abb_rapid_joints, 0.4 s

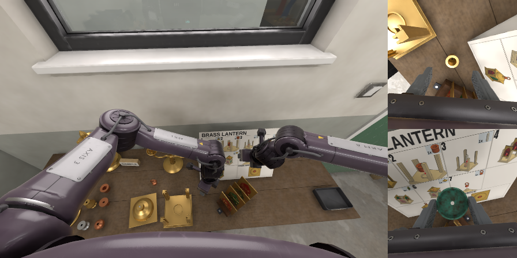R joints 83 65 -105 125 -57 -38 -38, 451 -236 1035, 46 -2 -89, -4 -100 0, 57. L joints 76 0 -113 88 -67 -15 60, 355 -54 921, 3 2 -100, 88 -48 2, 72. Torso joints 898. Base. Camera 134 -1 1604, 64 2 -77, 2 -100 0
T_ROB_R: MoveAbsJ [82.8,65.4,-105.4,125.0,-56.5,-38.3,-37.7], vmax, fine, tool0;
T_ROB_R: g_MoveTo 56.8;
T_ROB_L: MoveAbsJ [76.4,-0.4,-113.3,88.0,-67.2,-14.8,60.3], vmax, fine, tool0;
T_ROB_L: g_MoveTo 71.9;
Set_torso [897.7];
Set_base [0.0,0.0,0.0];

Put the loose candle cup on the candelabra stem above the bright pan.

T_ROB_R: g_MoveTo 44.0;
T_ROB_L: MoveAbsJ [72.9,-0.1,-113.6,84.0,-65.1,-15.0,62.0], vmax, fine, tool0;
